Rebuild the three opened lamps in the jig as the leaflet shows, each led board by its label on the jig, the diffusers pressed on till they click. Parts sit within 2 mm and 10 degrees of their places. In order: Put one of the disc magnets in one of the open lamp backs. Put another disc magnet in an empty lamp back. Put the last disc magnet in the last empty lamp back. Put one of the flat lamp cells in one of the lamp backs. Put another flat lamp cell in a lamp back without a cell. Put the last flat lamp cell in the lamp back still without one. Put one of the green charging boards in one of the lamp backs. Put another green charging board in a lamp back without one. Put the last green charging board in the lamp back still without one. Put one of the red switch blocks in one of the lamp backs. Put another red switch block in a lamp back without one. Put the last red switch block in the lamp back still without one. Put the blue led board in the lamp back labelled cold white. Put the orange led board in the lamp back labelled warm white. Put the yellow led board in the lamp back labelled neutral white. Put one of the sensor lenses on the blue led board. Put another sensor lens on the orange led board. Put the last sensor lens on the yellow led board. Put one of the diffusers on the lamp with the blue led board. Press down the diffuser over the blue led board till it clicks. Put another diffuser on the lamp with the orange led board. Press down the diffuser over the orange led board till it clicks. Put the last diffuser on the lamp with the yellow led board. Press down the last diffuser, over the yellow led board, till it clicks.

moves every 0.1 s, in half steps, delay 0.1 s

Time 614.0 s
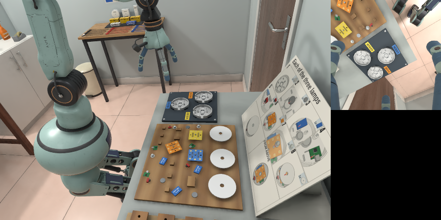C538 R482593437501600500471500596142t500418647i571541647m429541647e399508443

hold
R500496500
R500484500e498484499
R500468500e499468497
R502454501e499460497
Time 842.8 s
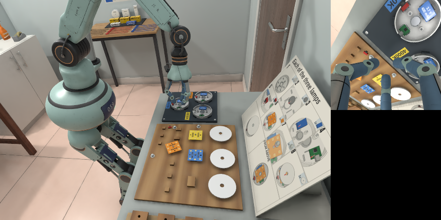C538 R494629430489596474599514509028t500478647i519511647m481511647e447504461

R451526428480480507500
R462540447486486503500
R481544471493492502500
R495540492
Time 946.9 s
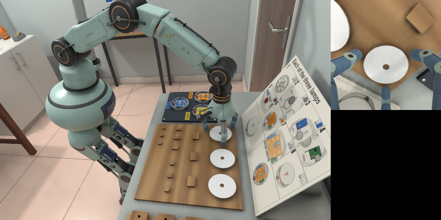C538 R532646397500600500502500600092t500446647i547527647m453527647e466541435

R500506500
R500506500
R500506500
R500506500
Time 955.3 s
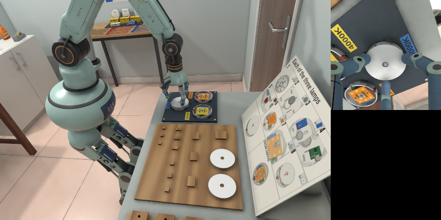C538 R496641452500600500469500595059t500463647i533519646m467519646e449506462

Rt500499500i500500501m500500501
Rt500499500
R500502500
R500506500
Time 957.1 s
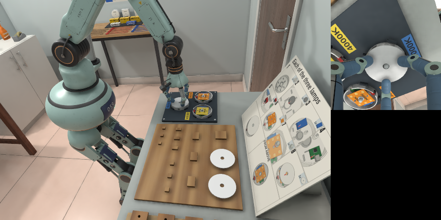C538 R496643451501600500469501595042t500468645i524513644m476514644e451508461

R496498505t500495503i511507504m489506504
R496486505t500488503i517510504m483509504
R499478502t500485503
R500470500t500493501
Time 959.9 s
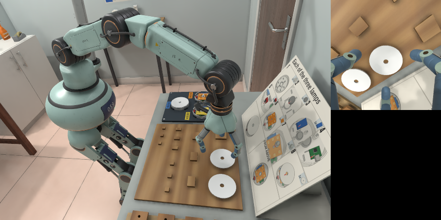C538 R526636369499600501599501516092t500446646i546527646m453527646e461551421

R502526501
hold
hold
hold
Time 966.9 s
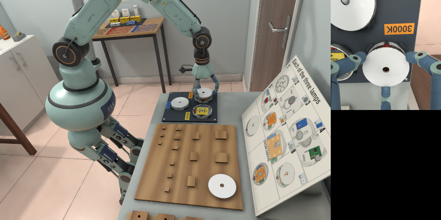C538 R524641460500600500568500573074t500455646i539522647m460523646e462519466

R501510503
R500510500
R500508500
R500504500
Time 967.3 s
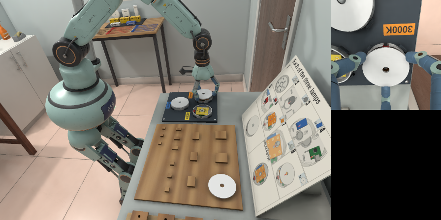C538 R524644460500600500568501573074t500455646i539522647m460523646e463520466

R500504500
R500506500
R500506500
R500504500
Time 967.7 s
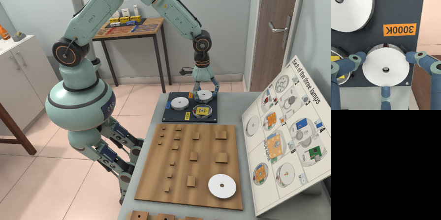C538 R524645460500600500568500573074t500455646i539522646m460523646e464521466

R500504500
R500506500
R500500500
hold
hold
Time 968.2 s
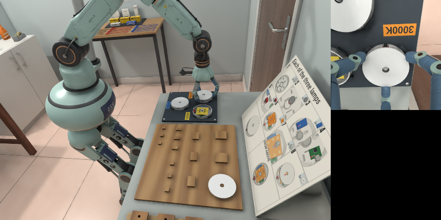C538 R524645460500600500568500573074t500455646i539522646m460523646e464521466

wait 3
Rt500507499i491494498m508494499
Rt500502500i498499500m502499500
Rt500498500i501501500m499501500
Rt500497500i503502500m497502500
Rt500496500i503502500m497502500
hold
Ri502501500m499500500
hold
R500498500
R500492500
R500488500t500508500i493496500m508496500
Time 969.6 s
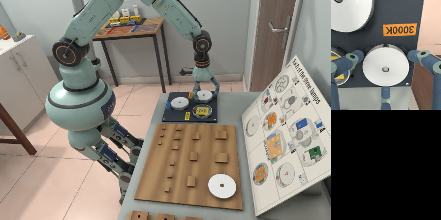C538 R524645460500600500568500573084t500450647i543525646m456525646e464521466

R500482500t500512500i489494500m511494500
R501482498t500512500i489494500m511494500
R500490500t500502500i498499500m502499500
Rt500506499i493496499m507496499
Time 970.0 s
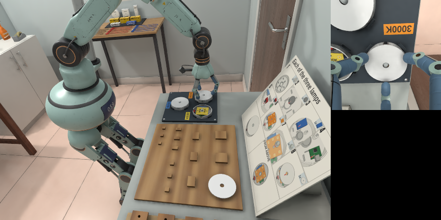C538 R524641460500600500568500573063t500460647i534520647m465520646e462519466

R502500501t500501500i499500500m501500500
Rt500505499i494497499m506497499
Rt500501500i499500500m500500501
Rt500505499i494497499m506497499
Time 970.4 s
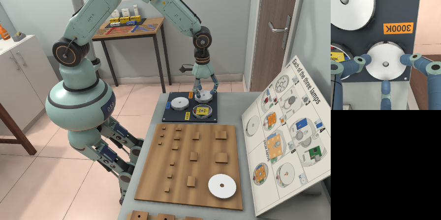C538 R524641460500600500568500573054t500464646i530517646m470518646e462519466

R500502500t500500501i501500501m499500501
R500506500
R500510500
R500510500
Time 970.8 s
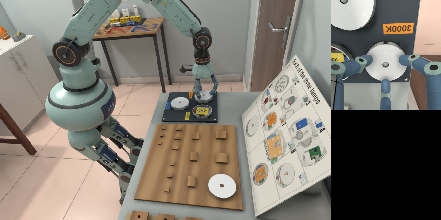C538 R524642460500600500568500573053t500465647i530517647m470517647e462519466

R500510500
R498512499
R498516499i500501500
R500520500m499501500
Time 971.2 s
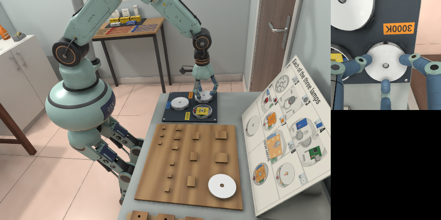C538 R524642460500600500568500573053t500465647i530517646m470517646e463520466

R500522500
R498524499i500501501
R500524500m499501501
hold
Rm499501502
Ri500502502
hold
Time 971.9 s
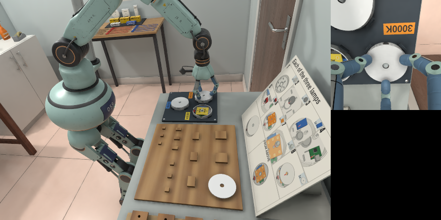C538 R524643460500600500568500573054t500465647i530517646m470517646e463520466

R498520499
R498508499m499502502
R500494500t500495500i505505502m494504502
R500486500t500494499i507505501m493505501
R500476500t500496500i505503500m494503500
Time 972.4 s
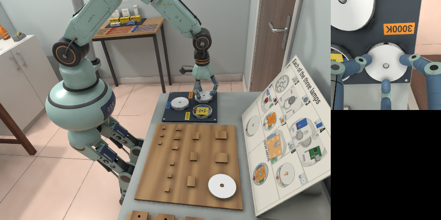C538 R524642460500600500568500573056t500464647i531519647m469518647e463520466

R500462500i501500499m499500499
R500458500i499498499
R500474500
hold
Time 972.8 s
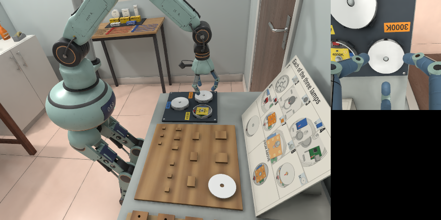C538 R524635460500600500568500573065t500460647i535521647m464521647e460516466

R500500500
hold
R500492500t500492500i507504500m494504500
R500468500t500486500i512507500m488507500
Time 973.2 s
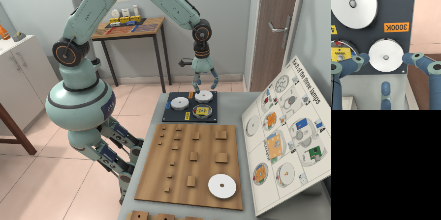C538 R524634460500600500568500573065t500460647i535520647m465520647e459515466

R501442492m489506500
R503422469
R506414445
R508420424
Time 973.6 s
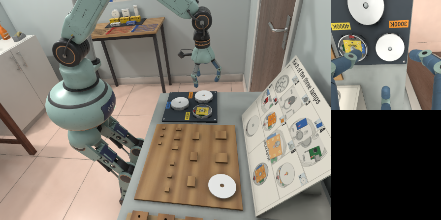C538 R525620455500600500568500573091t500446647i546527647m454527647e454510466

R510426412
R510428407
R509430409500500500500
R508438417
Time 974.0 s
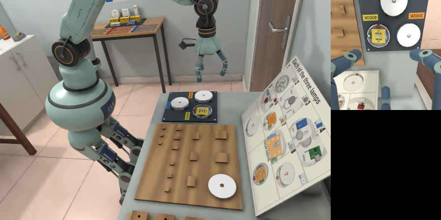C538 R527603436500600500568500573091t500446647i546527647m453527647e450508459

R507450432
R507462449
R505474465
R503488482
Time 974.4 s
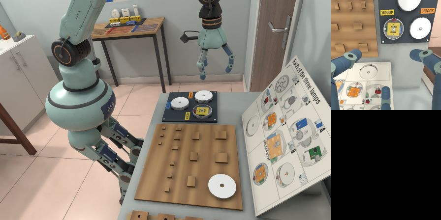C538 R528593423500600500568500574091t500446647i546527647m453527647e450509453

hold
hold
R499500502
hold
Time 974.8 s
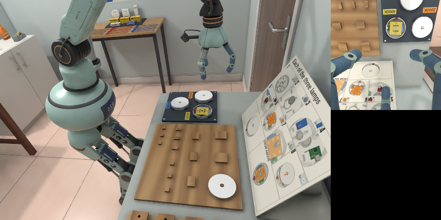C538 R528592421500600500568500574091t500446647i546527647m453527647e450510452

hold
B500497500
B500492500
B501487500
B501482500
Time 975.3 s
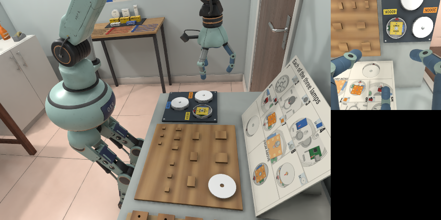C538 R528592420500600500568500574091t500446647i546527647m453527647e450509451

B501478500
B501474500
B501471500
B501469501
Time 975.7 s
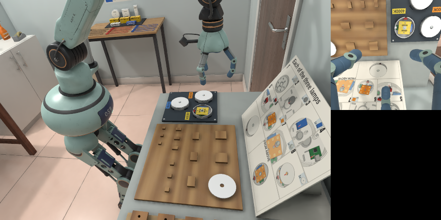C538 R527592411500600500568500574091t500446647i546527647m453527647e449509442

B501466501
B502465500
B502464500
B502464500
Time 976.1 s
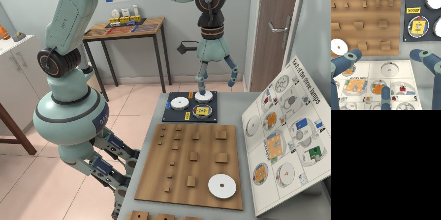C538 R524592396500600500568500574091t500446647i546527647m453527647e446509427

B501464500
B501465500
B501467501
B502469501
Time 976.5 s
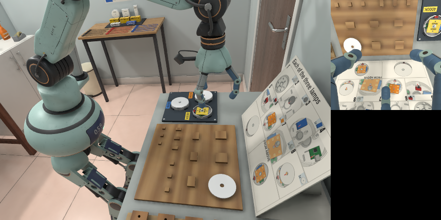C538 R522592381500600500568500574091t500446647i546527647m453527647e444509412

B501472500
B501475500
B501479500
B501483500
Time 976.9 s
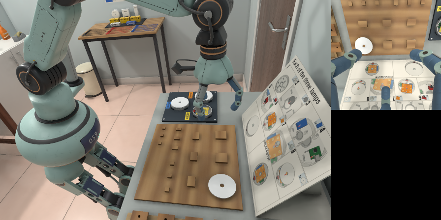C538 R520592368500600500568500574091t500446647i546527647m453527647e442509399

B500488500
B500493500
hold
hold
